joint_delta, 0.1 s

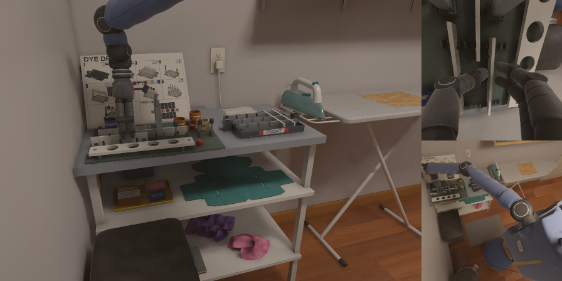R joints 61 72 -89 39 -70 26 -24, 546 -986 48, 3 21 -98, 12 97 21, 12, tips 0 -19 176, 15 16 178, -15 17 178. Torso joints 922. Base. Camera 619 -34 402, -34 -86 -39, -93 37 0

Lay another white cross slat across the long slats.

R500500500500500499500499t500502500i500498500m500498500
